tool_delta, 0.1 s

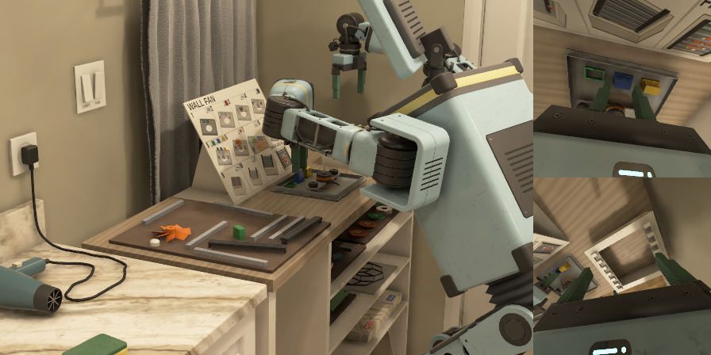R 256 492 2605, 0 100 0, 69 0 72, 110. L 95 656 2329, 1 100 0, 47 0 88, 38. Base. Camera 706, 0 28 96, 100 0 0

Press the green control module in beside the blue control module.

R500500500 L498483473500500502492
